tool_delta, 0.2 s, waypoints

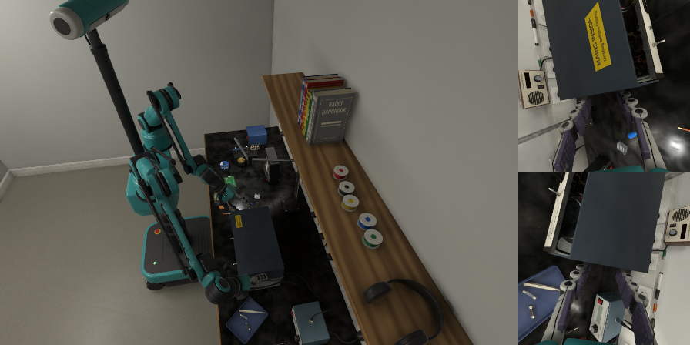R 2 1131 485, 53 72 45, 76 -64 14, 50. L -63 1131 839, 65 72 -23, -75 64 -14, 50. Camera 1278, 0 72 70, 100 0 0

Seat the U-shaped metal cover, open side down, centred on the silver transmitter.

R505498512499504500499 L508502509500503500499
